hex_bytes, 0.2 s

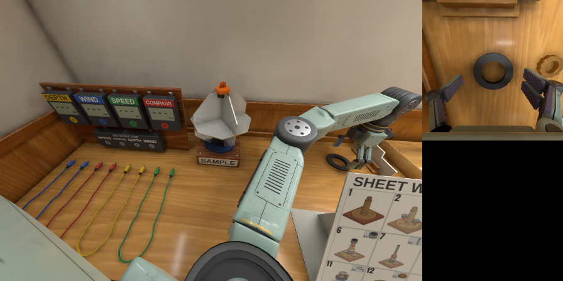R 556 443 393, 0 100 0, -10 0 -100, 111. Base. Camera 1339, 0 67 74, 100 0 0

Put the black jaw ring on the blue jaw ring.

7FB80E8AA800800800129800800800
